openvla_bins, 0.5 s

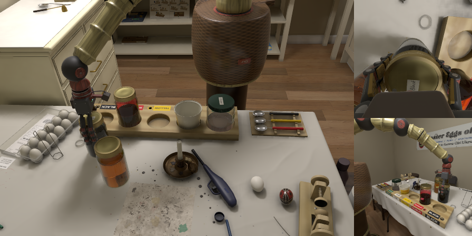R -316 54 1134, 6 77 63, -2 -63 77, 93. Camera 837, -6 -78 -63

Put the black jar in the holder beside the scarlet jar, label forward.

126 99 104 128 128 128 154
